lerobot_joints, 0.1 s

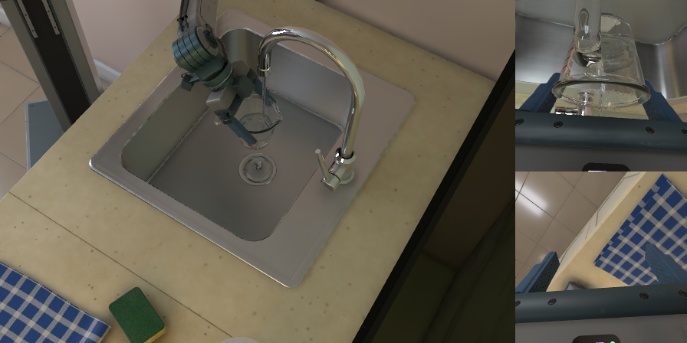R joints 48 0 68 0 -116 0, 725 -239 1084, 0 0 -100, 0 100 0, 110. L joints -2 27 113 -8 -90 60, 498 479 987, 37 53 -77, -82 57 0, 95. Torso joints 918. Camera 1224 318 2055, -49 11 -87, 21 98 0
{"right_j1.pos": 47.8, "right_j2.pos": 0.0, "right_j3.pos": 67.7, "right_j4.pos": 0.0, "right_j5.pos": -115.5, "right_j6.pos": 0.0, "right_grip.pos": 100, "left_j1.pos": -2.3, "left_j2.pos": 26.8, "left_j3.pos": 113.3, "left_j4.pos": -7.6, "left_j5.pos": -89.6, "left_j6.pos": 59.9, "left_grip.pos": 87, "t1.pos": 917.9}

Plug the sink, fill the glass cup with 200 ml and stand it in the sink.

{"right_j1.pos": 47.8, "right_j2.pos": 0.0, "right_j3.pos": 67.8, "right_j4.pos": 0.0, "right_j5.pos": -115.6, "right_j6.pos": 0.0, "right_grip.pos": 100, "left_j1.pos": -2.3, "left_j2.pos": 26.8, "left_j3.pos": 113.5, "left_j4.pos": -7.5, "left_j5.pos": -89.8, "left_j6.pos": 59.9, "left_grip.pos": 78, "t1.pos": 918.1}
